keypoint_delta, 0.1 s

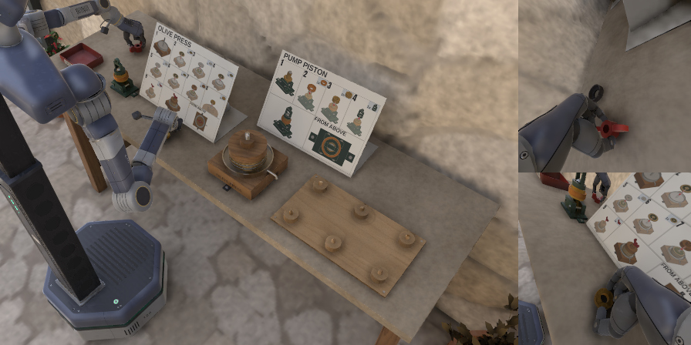R -348 1323 1303, -17 99 1, 9 1 100, 19, tips 17 23 107, 17 70 107, 6 44 64, -10 41 57, -21 41 52. L -532 1293 1832, 0 99 17, -100 0 2, 17, tips 15 -24 124, 15 -68 125, 6 -43 64, -9 -40 57, -21 -40 52. Base. Camera 1315, 0 76 65, 100 0 0

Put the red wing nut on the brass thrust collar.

R500464501500501516498501486t500508498i501493498m500501500r499501499l500501499 L499469498514500501484500501t500489498i501511497m500499499r499499499l500500500 B500500500
